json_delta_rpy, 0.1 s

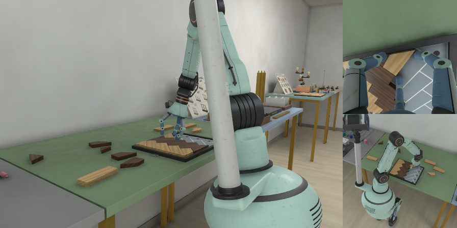R 354 -182 828, 20 20 -96, -67 -69 -29, 71, tips 0 -41 147, 39 21 147, -40 22 147. Base. Camera -373 793 1130, 59 -79 -17, -80 -60 2

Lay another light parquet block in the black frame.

{"arm": {"position": {"x": 1.3, "y": 1.1, "z": -0.1}, "grip": 0.53, "middle": {"middle_x": 1.2, "middle_y": -0.1, "middle_z": 0.6}}}
